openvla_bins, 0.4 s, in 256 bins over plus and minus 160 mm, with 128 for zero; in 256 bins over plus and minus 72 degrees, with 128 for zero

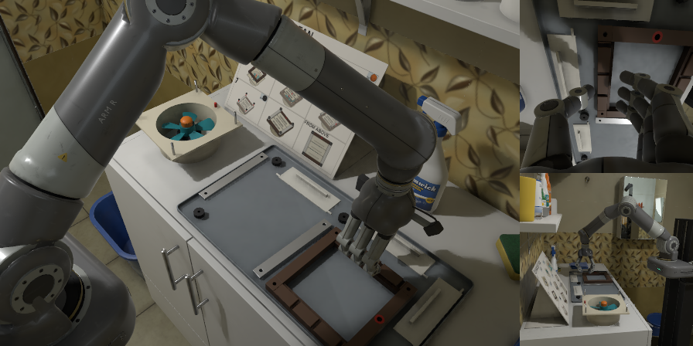R 223 146 886, -1 72 70, -74 46 -48, 40, tips 0 -33 176, 30 31 178, 0 31 178, -30 30 178. Camera 809, -2 -70 -71

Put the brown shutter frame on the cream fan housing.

128 147 149 128 128 128 67 128 128 128 128 128 128 128 128 128 128 128 128
